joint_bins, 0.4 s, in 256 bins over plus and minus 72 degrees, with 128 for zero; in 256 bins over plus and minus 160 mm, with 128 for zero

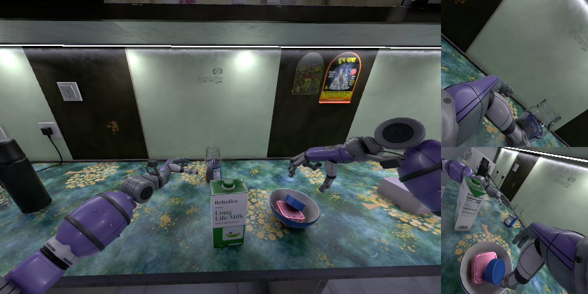R joints 87 56 -25 92 90 -79 -26, 579 -280 956, 12 14 -98, 66 73 18, 74, tips 15 2 125, 24 91 125, 6 91 125, -10 40 66. L joints 82 33 -44 77 -132 18 -93, 751 110 913, 44 -87 -21, -89 -45 0, 96, tips 15 12 123, 21 -106 124, 4 -106 126, -13 -107 122. Torso joints 315. Camera 208 -2 1231, 92 -2 -40, -3 -100 0

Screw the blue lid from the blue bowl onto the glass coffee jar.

118 127 129 129 126 137 123 195 128 128 128 128 128 128 128 128 128 128 128 128 129 118 127 118 124 124 126 255 128 128 128 128 128 128 128 128 128 128 128 128 128
